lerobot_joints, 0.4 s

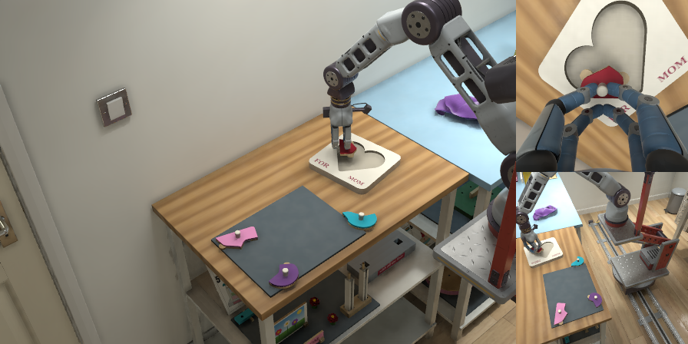R joints -6 44 96 -1 41 -136, 861 61 891, 0 -1 -100, -79 61 0, 8, tips 18 -11 146, 18 13 146, -18 6 146, -18 -4 145. Torso joints 443. Base. Camera -296 1159 2113, 64 -43 -64, -61 -79 -8
{"j1.pos": -6.0, "j2.pos": 43.8, "j3.pos": 95.6, "j4.pos": -0.5, "j5.pos": 40.6, "j6.pos": -135.7, "grip.pos": 7, "thumb_x.pos": 18.4, "thumb_y.pos": -11.3, "thumb_z.pos": 145.9, "index_x.pos": 18.4, "index_y.pos": 13.1, "index_z.pos": 145.7, "middle_x.pos": -18.4, "middle_y.pos": 6.3, "middle_z.pos": 145.7, "ring_x.pos": -18.4, "ring_y.pos": -4.2, "ring_z.pos": 145.5, "t1.pos": 443.1, "forward.pos": 0.0, "left.pos": 0.0, "turn_left.pos": 0.0}

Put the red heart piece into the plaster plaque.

{"j1.pos": -6.6, "j2.pos": 45.1, "j3.pos": 96.0, "j4.pos": -0.4, "j5.pos": 38.1, "j6.pos": -135.1, "grip.pos": 0, "thumb_x.pos": 18.4, "thumb_y.pos": 1.2, "thumb_z.pos": 140.3, "index_x.pos": 18.4, "index_y.pos": -5.8, "index_z.pos": 137.3, "middle_x.pos": -18.4, "middle_y.pos": -11.5, "middle_z.pos": 135.8, "ring_x.pos": -18.4, "ring_y.pos": 13.5, "ring_z.pos": 135.3, "t1.pos": 443.1, "forward.pos": 0.0, "left.pos": 0.0, "turn_left.pos": 0.0}
